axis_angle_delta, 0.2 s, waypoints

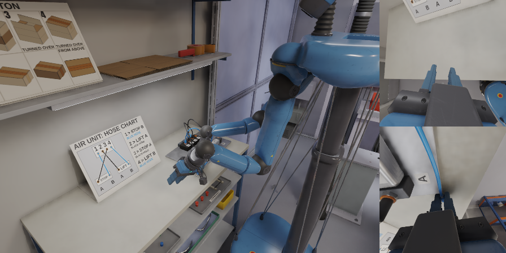R 419 294 20, -4 34 -94, -99 -13 0, 11. L 370 555 156, 54 23 -81, -19 -90 -38, 32. Base. Camera -152 1123 810, 54 -71 -45, -79 -61 0

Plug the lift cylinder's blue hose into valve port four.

right position: -1.8 -1.0 2.5; rotation: 0.34 -0.48 0.80 2.2; gripper: 0.0
left position: 0.0 0.0 0.0
base: 0.0 0.0 0.0
